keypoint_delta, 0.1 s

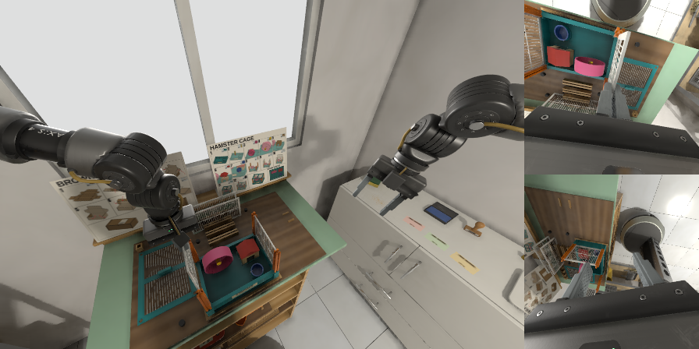R 301 372 342, -31 95 -2, 71 22 -67, 70. L -217 462 261, 0 100 -1, -88 -1 -47, 3. Base. Camera 1619, 0 63 78, 100 0 0

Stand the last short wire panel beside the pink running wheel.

R500500500 L501532499501500504493500500 B500500500
